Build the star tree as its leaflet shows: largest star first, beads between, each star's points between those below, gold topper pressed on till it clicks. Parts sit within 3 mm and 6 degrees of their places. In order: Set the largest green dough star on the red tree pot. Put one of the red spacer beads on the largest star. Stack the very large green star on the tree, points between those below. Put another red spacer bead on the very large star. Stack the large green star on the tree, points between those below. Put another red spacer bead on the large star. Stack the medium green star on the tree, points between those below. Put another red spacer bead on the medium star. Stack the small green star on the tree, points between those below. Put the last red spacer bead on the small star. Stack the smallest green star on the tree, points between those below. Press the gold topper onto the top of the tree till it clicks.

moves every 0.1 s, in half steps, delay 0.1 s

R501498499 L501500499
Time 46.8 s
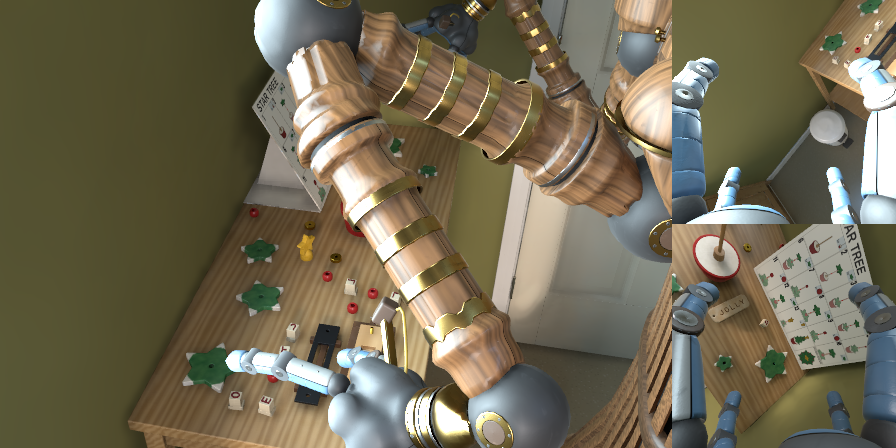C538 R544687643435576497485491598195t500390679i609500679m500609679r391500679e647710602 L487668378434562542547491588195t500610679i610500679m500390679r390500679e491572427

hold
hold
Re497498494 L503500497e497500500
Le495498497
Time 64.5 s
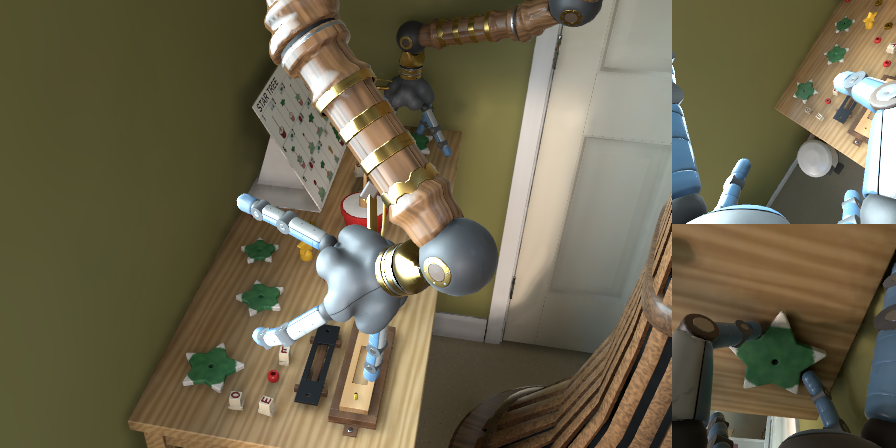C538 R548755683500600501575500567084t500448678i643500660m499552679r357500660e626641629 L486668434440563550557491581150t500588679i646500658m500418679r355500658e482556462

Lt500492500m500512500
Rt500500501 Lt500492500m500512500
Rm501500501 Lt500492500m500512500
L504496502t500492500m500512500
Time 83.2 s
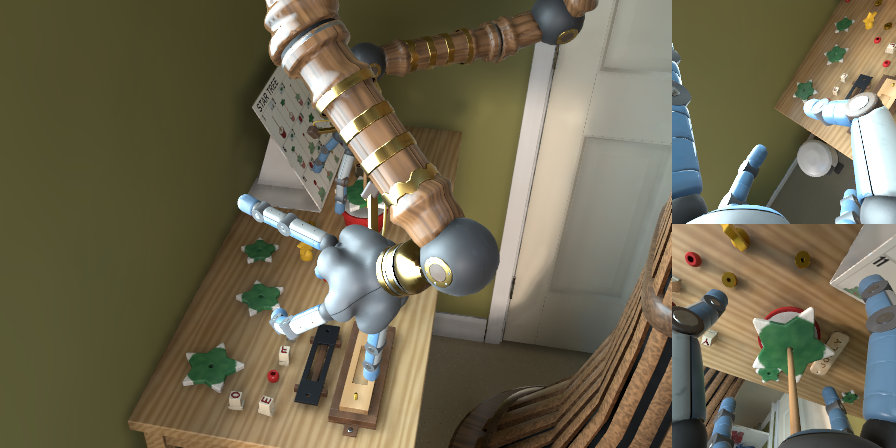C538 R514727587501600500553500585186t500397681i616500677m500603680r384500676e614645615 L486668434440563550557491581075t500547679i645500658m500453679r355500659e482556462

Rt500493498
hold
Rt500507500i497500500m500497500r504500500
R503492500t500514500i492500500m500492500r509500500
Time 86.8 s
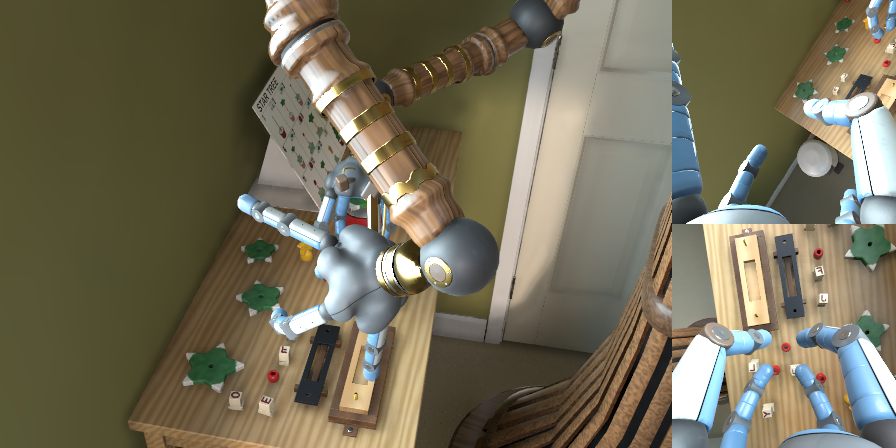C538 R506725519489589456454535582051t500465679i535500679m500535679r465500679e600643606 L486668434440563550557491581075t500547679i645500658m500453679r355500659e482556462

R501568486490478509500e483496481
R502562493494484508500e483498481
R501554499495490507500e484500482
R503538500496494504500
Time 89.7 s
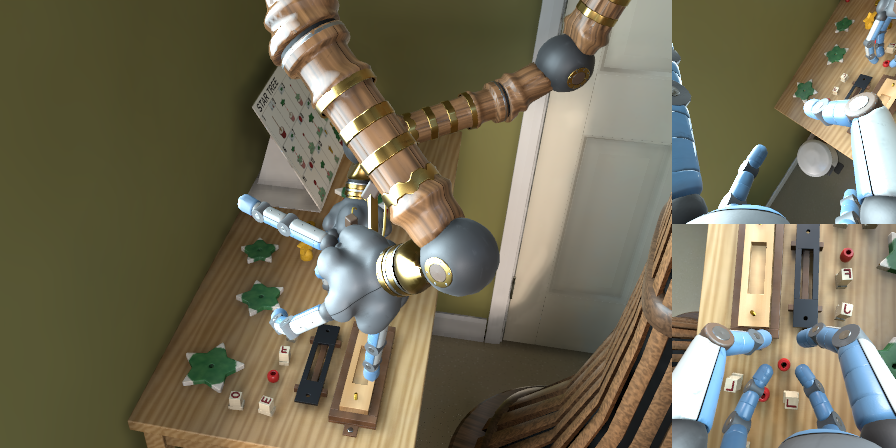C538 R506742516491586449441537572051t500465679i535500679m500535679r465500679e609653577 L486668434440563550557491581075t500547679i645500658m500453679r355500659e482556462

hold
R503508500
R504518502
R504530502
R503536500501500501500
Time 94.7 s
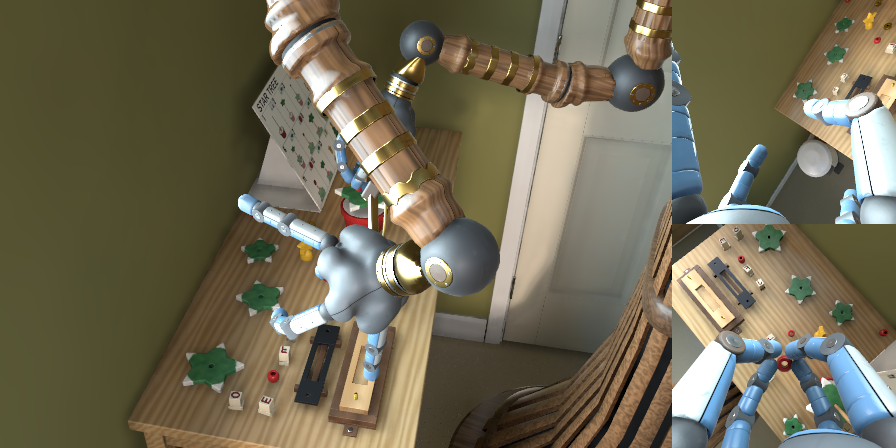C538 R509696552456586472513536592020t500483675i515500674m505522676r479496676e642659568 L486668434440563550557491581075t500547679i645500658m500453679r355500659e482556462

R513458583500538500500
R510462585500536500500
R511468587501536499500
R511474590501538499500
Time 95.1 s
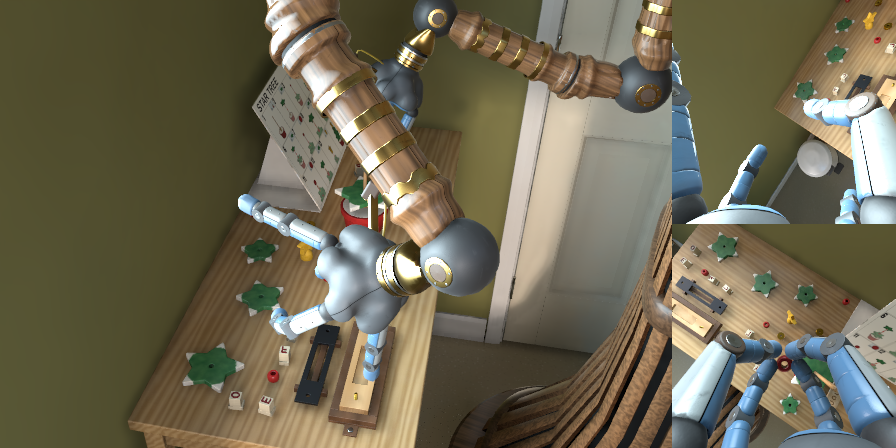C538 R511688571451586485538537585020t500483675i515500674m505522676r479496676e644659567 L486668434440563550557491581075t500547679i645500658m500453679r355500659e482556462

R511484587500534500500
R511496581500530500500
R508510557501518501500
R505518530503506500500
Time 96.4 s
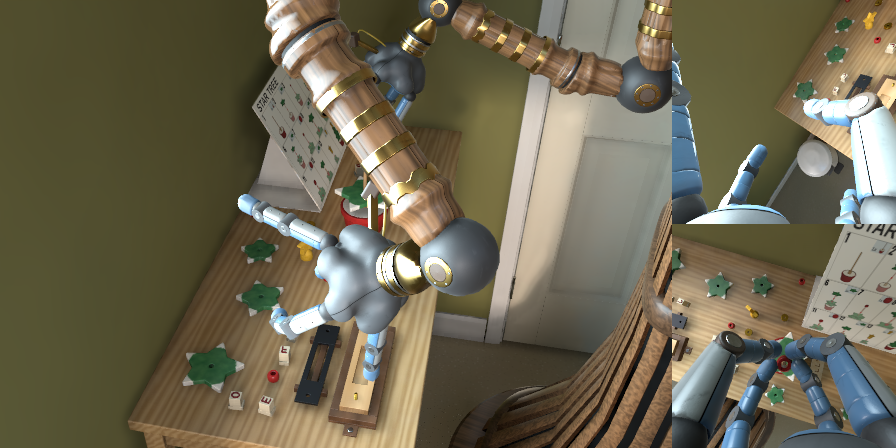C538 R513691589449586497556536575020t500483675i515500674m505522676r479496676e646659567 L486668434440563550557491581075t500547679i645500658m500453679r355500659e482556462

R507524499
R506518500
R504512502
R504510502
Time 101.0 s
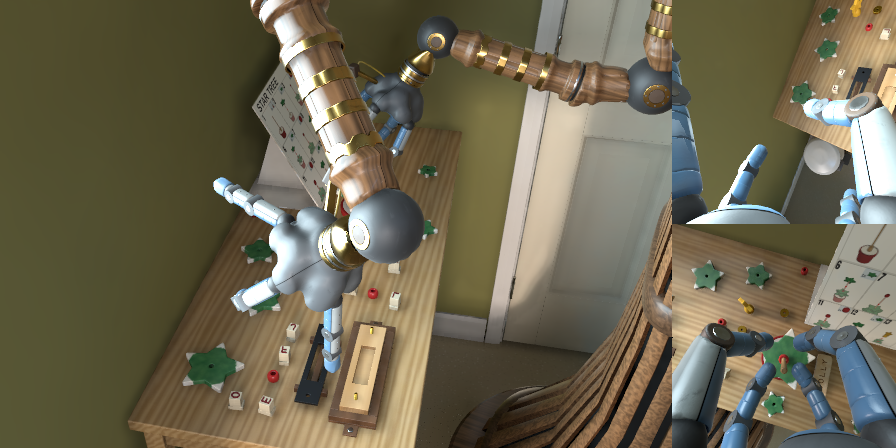C538 R513703589449586497556536575040t500469677i529500676m500528676r472500676e649659565 L473672447452572550572499570075t500547679i645500658m500453679r355500659e483551483

R536446567510504499500 L454550547476526494500r498500498e550578630
R545468586514506498500 L455552549476528494500e550570606
R549484593516506499500 L458554549478528496500e540546574
R549492596517506498500 L457558544476526497500e534536556
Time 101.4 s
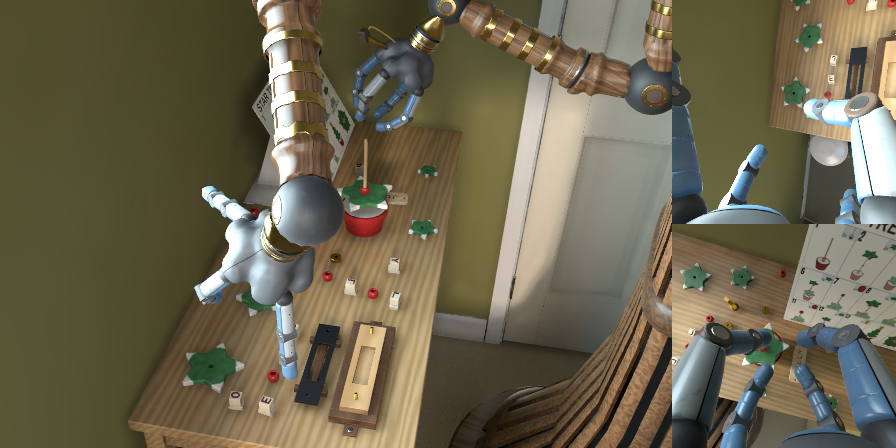C538 R520690606449586506558529576051t500465679i535500679m500535679r465500679e650659565 L461685458468583546587506549075t500547679i645500658m500453679r356500659e494566510

R549498593517508498500 L458562540475526496500e534538550
R548500592517508498500 L461562538475526496500e533540543
R546504593517506498500 L464564538478528496500
R547506595517506498500 L465568536478528496500
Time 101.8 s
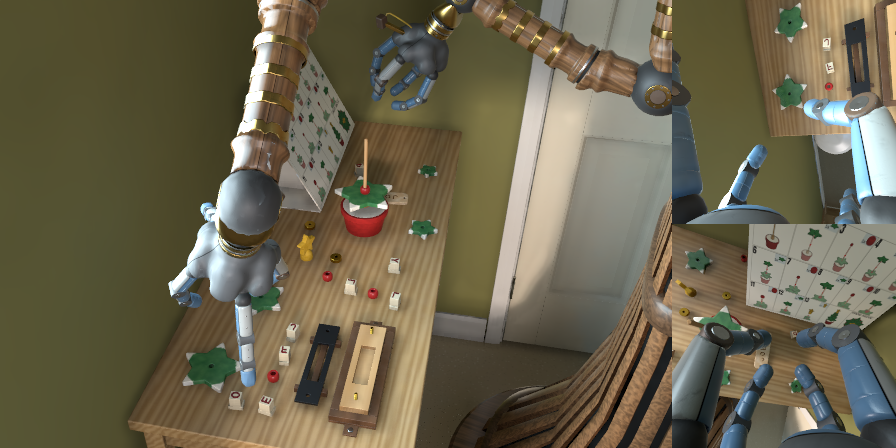C538 R529690624450585518562521576051t500465679i535500679m500535679r465500679e652659563 L453698466479590537595509531075t500547679i645500659m500453679r356500659e499572517

R549510593517508498500 L468570534475526496500
R549514593517508498500 L473572533475526496500e530556513
R548520592518508500500 L476574527478528496500e527560500
R546524587518508500500 L479576524478528496500e527564494
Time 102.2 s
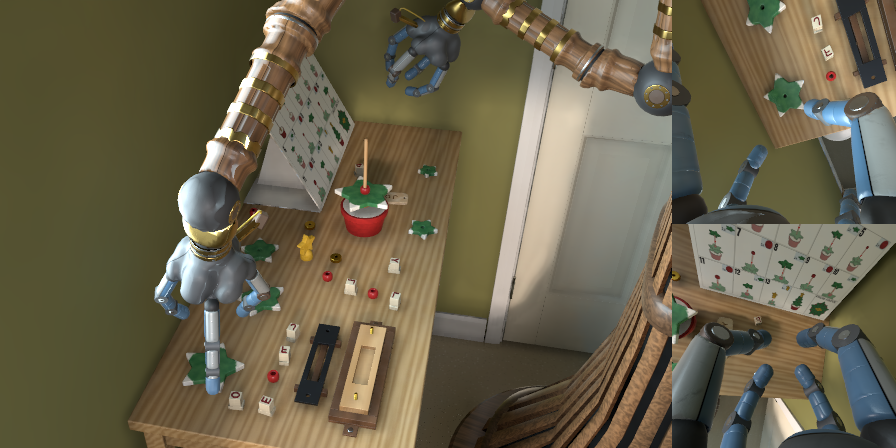C538 R540692649453582532566509574051t500465679i535500679m500535679r465500679e654658563 L445716474491597523600508506075t500547679i645500659m500453679r356500659e507588521

R544534582517506498500 L481580520476528497500e528566489
R536540570516506499500 L483580518476526497500e524568479
R525538545510504499500 L489584512479524497500e522572467
R513530521 L494582508482522498500e518570457
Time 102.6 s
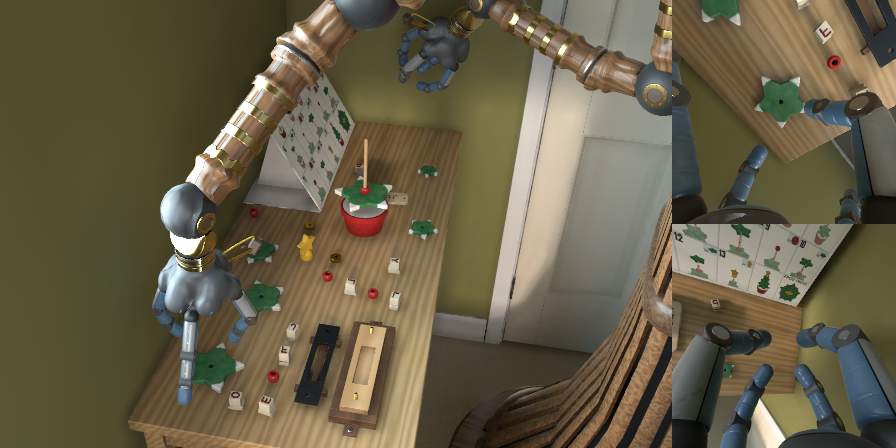C538 R548700666455578543569500572051t500465679i535500679m500535679r465500679e654658563 L440734479498600507599503483075t500547679i645500659m500453679r356500659e512602516

R504514504 L499562501489514499500
R501502499 L501538499496506501500
L503518497
L503504497
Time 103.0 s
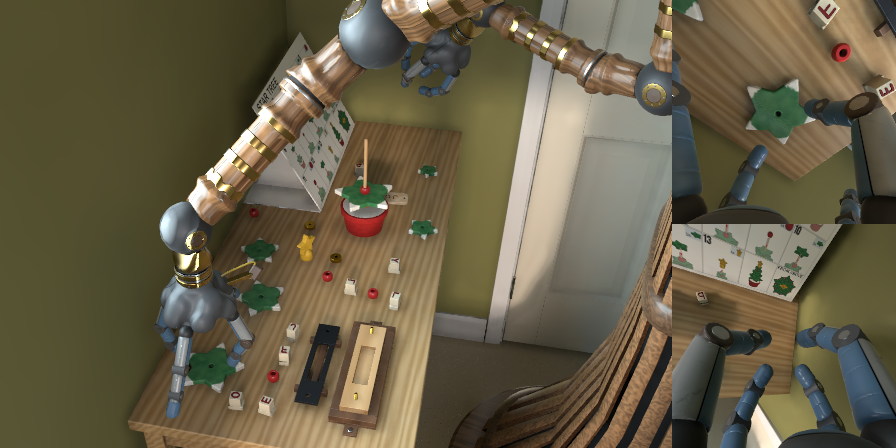C538 R549703667455578544570499572051t500465679i535500679m500535679r465500679e654658563 L439746479500600500597500474075t500547679i645500659m500453679r356500659e514609511

hold
hold
hold
hold
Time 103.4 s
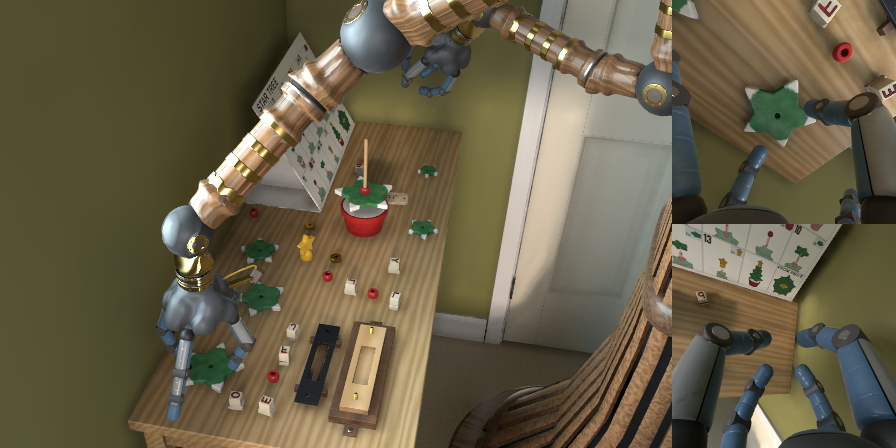C538 R549703667455578544570499572051t500465679i535500679m500535679r465500679e654658563 L440747479500600500597500474075t500547679i645500659m500453679r356500659e514610511

R500498497 L503498497
L502498496
R500498497
hold
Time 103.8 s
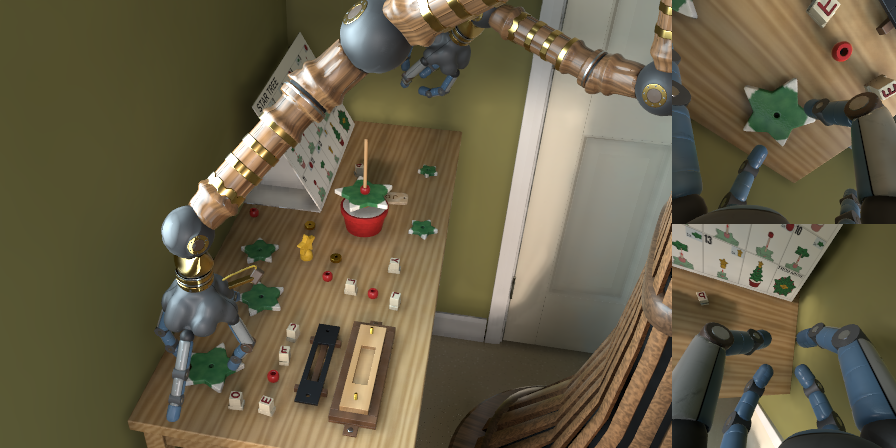C538 R549703667455578544570499572051t500465679i535500679m500535679r465500679e654658563 L439747479500600500597500474075t500547679i645500659m500453679r356500659e514610511

hold
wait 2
Le514522495
Le527538494
Le529540490
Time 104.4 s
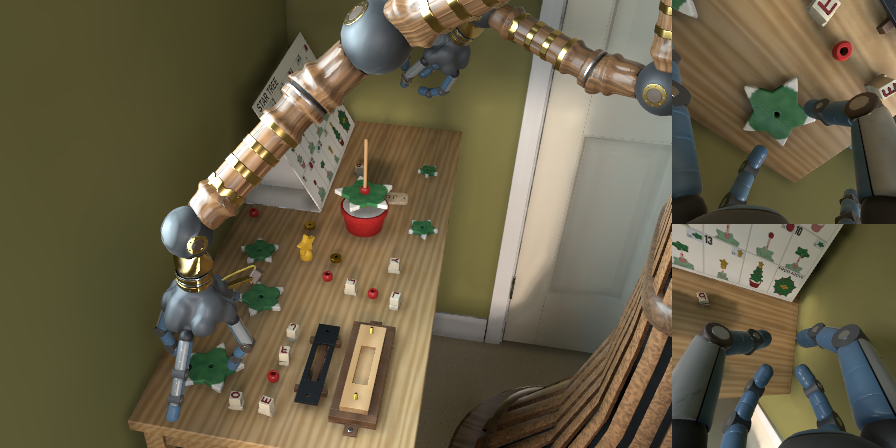C538 R549703667455578544570499572051t500465679i535500679m500535679r465500679e654659563 L439747479500600500597500474075t500547679i645500659m500453679r356500659e517614511

L503498500500500500500e525536489
Le525534486
Le523534484
Le524532481
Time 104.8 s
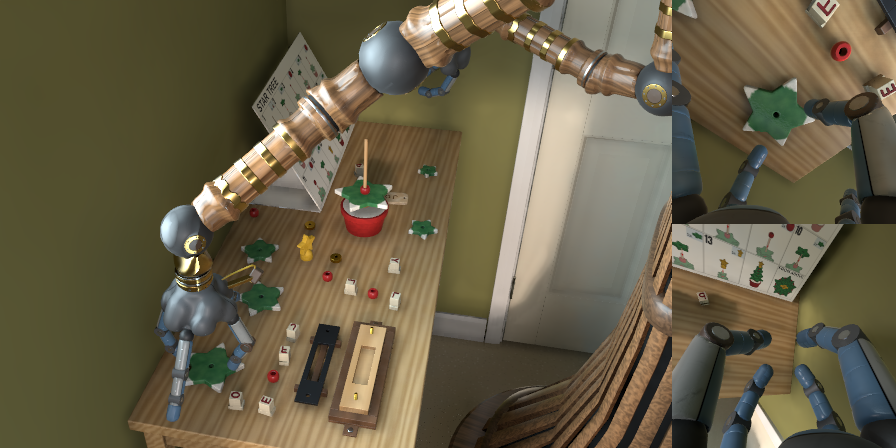C538 R549703667455578544570499572051t500465679i535500679m500535679r465500679e654659563 L439746479500600500597500475075t500547679i645500659m500453679r356500659e523621509

Le522532480
Le520530477
Le518528475
Le517528474
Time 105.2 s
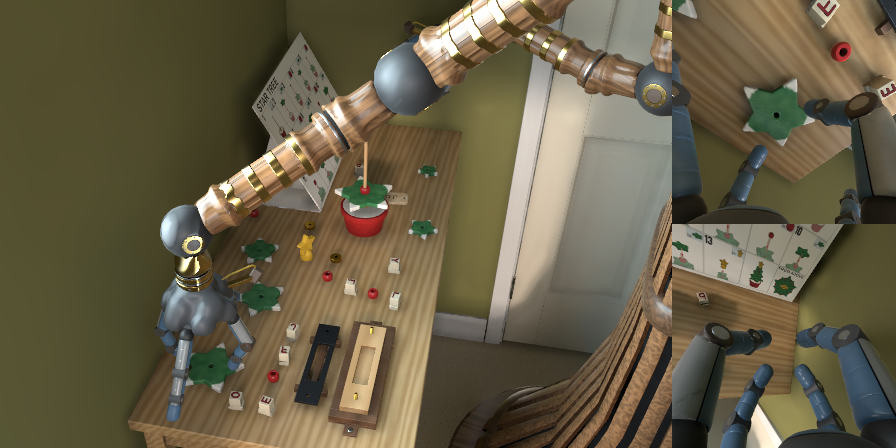C538 R549703667455578544570499572051t500465679i535500679m500535679r465500679e654658563 L439747479500600499597500475075t500547679i645500659m500453679r356500659e529628505

Le516526473
Le514524471
Le513522470
Le513522470
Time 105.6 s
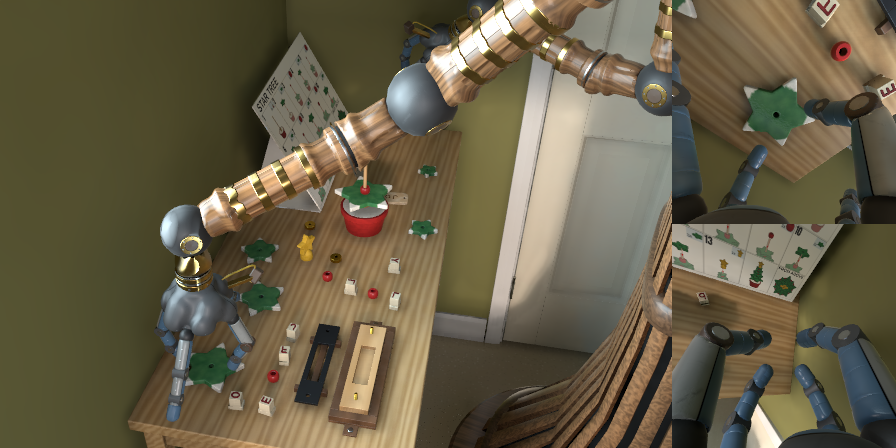C538 R549703667455578544570499572051t500465679i535500679m500535679r465500679e654659563 L440747479500600499597499475075t500547679i645500659m500453679r356500659e533634499

Le510520469
Le507516469
L501498499e507514469
Le506514468
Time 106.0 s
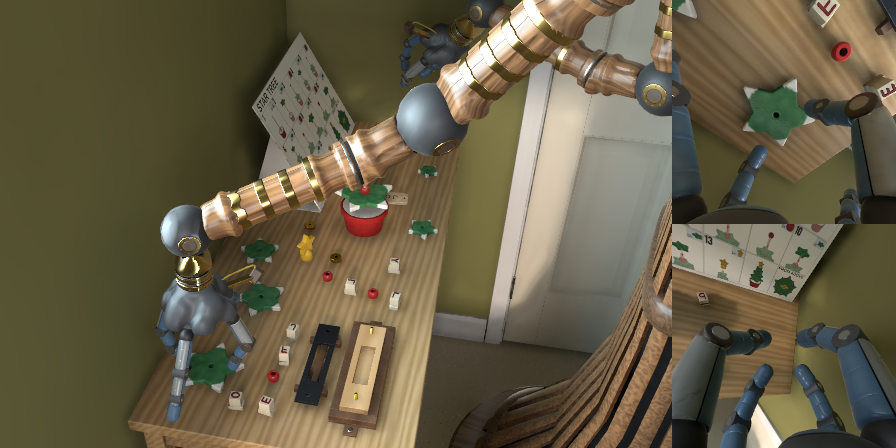C538 R549703667455578544570499572051t500465679i535500679m500535679r465500679e654658563 L440747479500600499597500475075t500547679i645500659m500453679r356500659e536638493

L501498499e504512469
Le503510470
Le501510472
Le501508472
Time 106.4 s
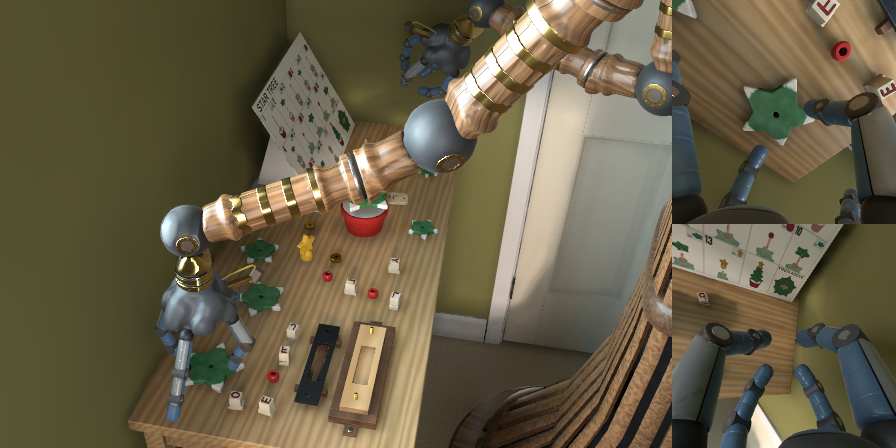C538 R549703667455578544570499572051t500465679i535500679m500535679r465500679e654658563 L440747479500600499597500475075t500547679i645500659m500453679r356500659e537641488

Le500506470
Le499504472
Le497504473
Le497504473
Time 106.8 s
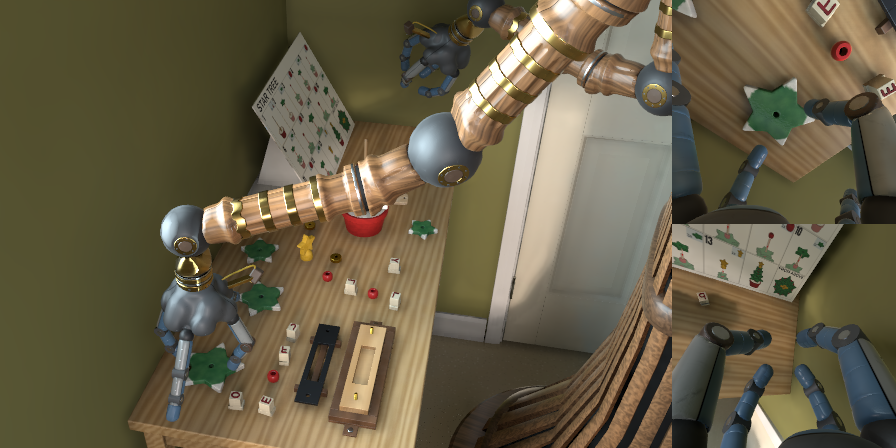C538 R549703667455578544570499572051t500465679i535500679m500535679r465500679e654659563 L440747479500600499597500475075t500547679i645500659m500453679r356500659e539643481

Le496502474
Le496502474
Le496500474
Le494500476
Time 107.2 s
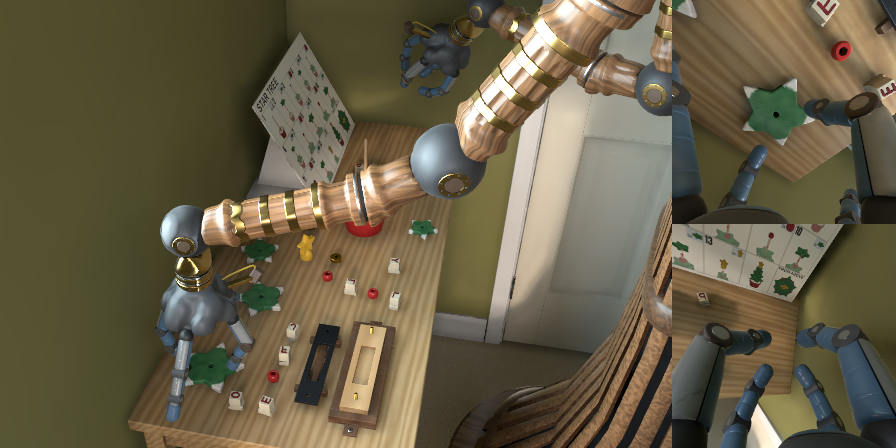C538 R549703667455578544570499572051t500465679i535500679m500535679r465500679e654659563 L440747479500600499597500475075t500547679i645500659m500453679r356500659e539644475

Le494498476
Le494498476
hold
hold
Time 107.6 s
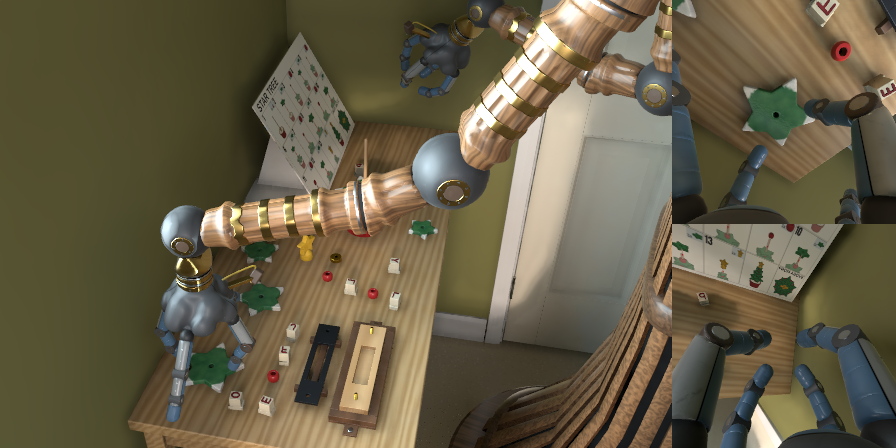C538 R549703667455578544570499572051t500465679i535500679m500535679r465500679e654658563 L440747478500600500597500475075t500547679i645500659m500453679r356500659e539645470

R503500500
hold
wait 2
L501506501
L500516500
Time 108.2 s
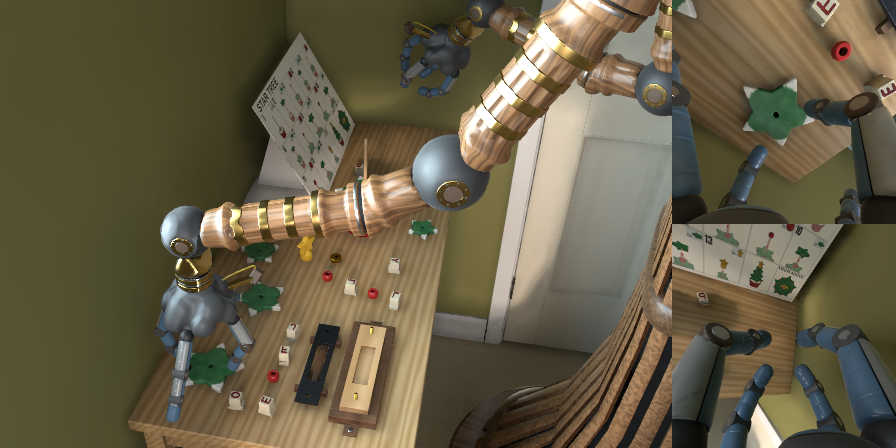C538 R549703667455578544570499572051t500465679i535500679m500535679r465500679e654658563 L439747479500600500597500475075t500547679i645500659m500453679r356500659e539644470

L499526501
L499530501
L500526500
L501516499
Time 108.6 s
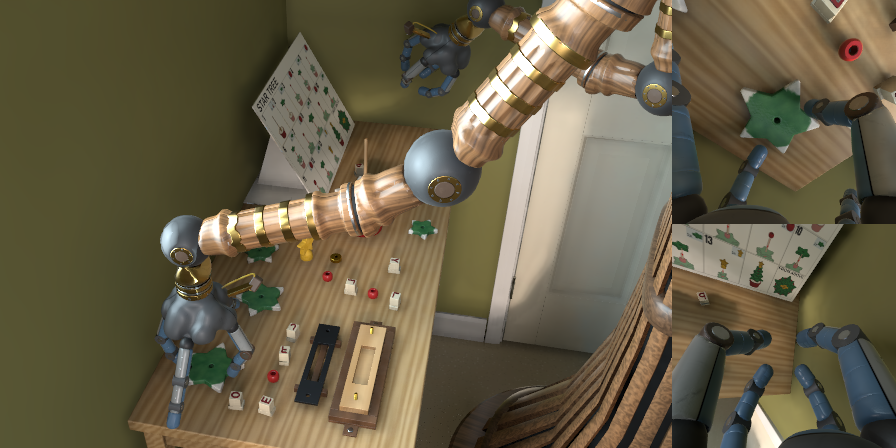C538 R549703667455578544570499572051t500465679i535500679m500535679r465500679e654658563 L439753479500600500597500475075t500547679i645500659m500453679r356500659e534642471

hold
hold
hold
hold
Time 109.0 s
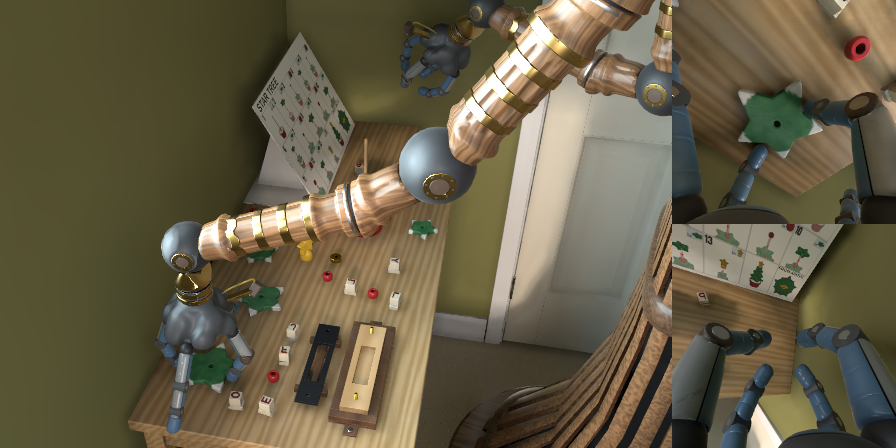C538 R549703667455578544570499572051t500465679i535500679m500535679r465500679e654658563 L439754479500600500597500475074t500547679i645500659m500453679r356500659e534642471

L506500500t500497500m500502500r498500498
Lt500495500m500505500
L506498500
Lt500495500m500505500
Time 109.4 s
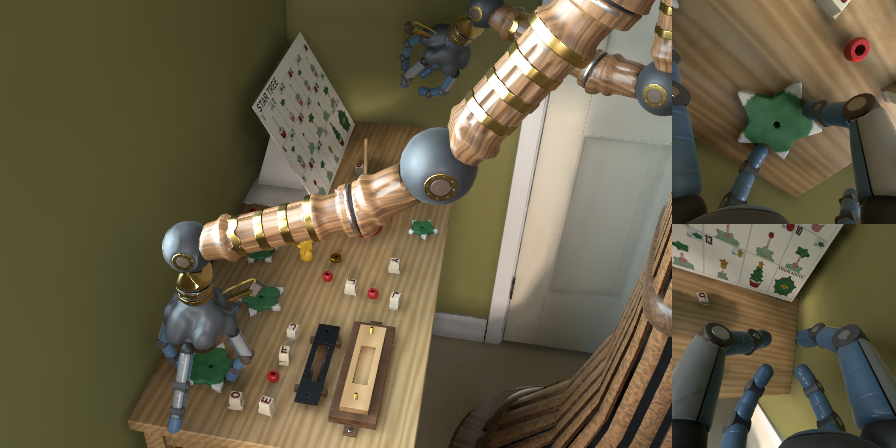C538 R549703667455578544570499572051t500465679i535500679m500535679r465500679e654658563 L439754479500600500597500475067t500543679i645500659m500456679r357500660e535642471

Lt500495500m500505500
L503500500t500499499m500502499
L503504500t500495498i499500501m500508497r499500499
L503506500t500492496i495500504m500513495r503500503
L504506499t500490496i491500508m500514495r507500506
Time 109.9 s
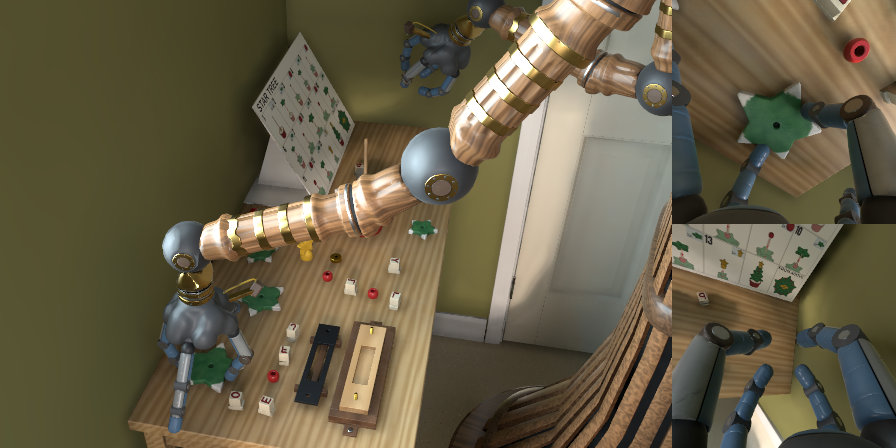C538 R549703667455578544570499572051t500465679i535500679m500535679r465500679e654658563 L439754479500600500597500475064t500541678i645500659m500458678r357500661e534642471

L503504500i491500507r509500507
L504498499t500491497i492500506r509500506
L504490499i492500506r507500505
L503480500i492500505r506500504
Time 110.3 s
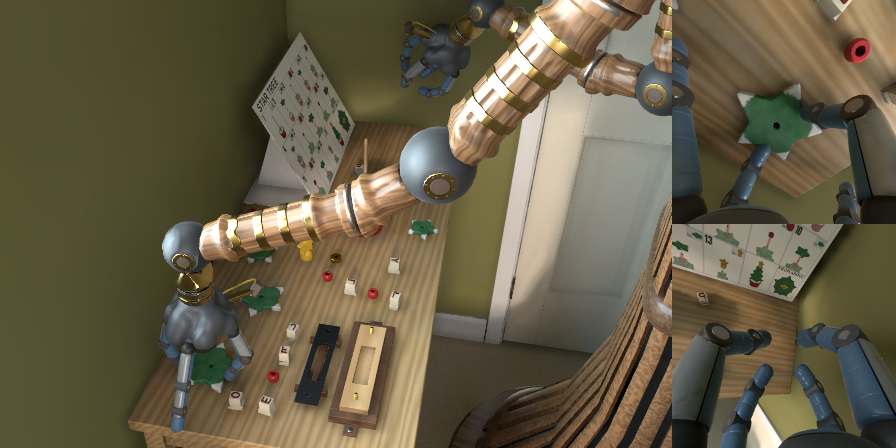C538 R549704667455578544570499572051t500465679i535500679m500535679r465500679e654659563 L439755479500600500597500475061t500540678i634500667m500460678r368500669e535642471

L503470500i493500504r508500505
L503464500500502500500i497500502r505500503
L503462503i495500503r504500502
L508462517500508500500i494500503r503500501
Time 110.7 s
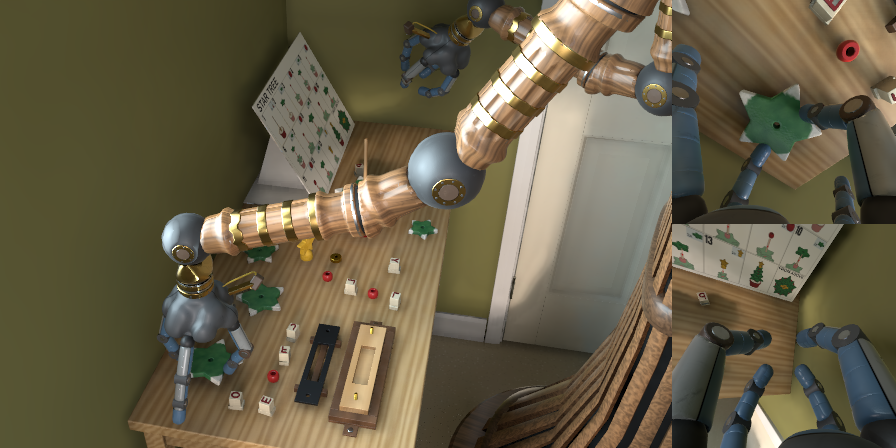C538 R549703667455578544570499572051t500465679i535500679m500535679r465500679e654658563 L439748479500600500596500474059t500539678i628500672m500460677r375500673e539644470

L514466533500516500500i497500501m500512496r503500502
L521480551500522500500i498500501r504500502
L525492561500526500500t500492497i496500502r504500502
L525498564500528500500r502500500
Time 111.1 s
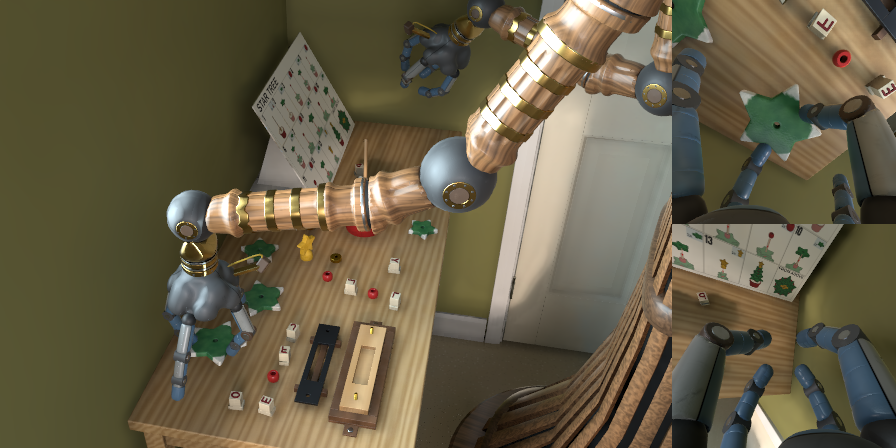C538 R549703667455578544570499572051t500465679i535500679m500535679r465500679e654658563 L442743486500600500593500464058t500539678i623500674m500461677r378500675e543646472

L525498564500530500500i497500501r502500500
L526500562501530499500i498500501r503500501
L526498562501528499500
L525498564500528500500i497500501r503500501
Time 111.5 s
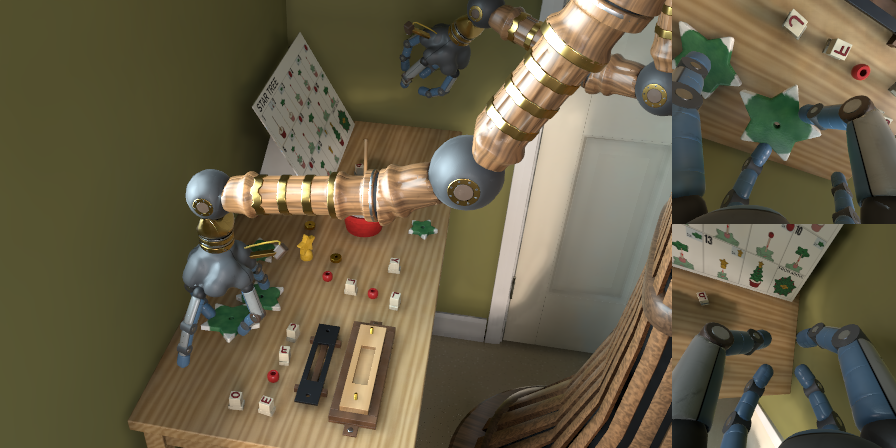C538 R549703667455578544570499572051t500465679i535500679m500535679r465500679e654658563 L447743500500600500583500444057t500538677i618500676m500462677r382500676e546648475

L525498564500528500500
L526498562501528499500
L526498562501530499500
L525500561500528500500
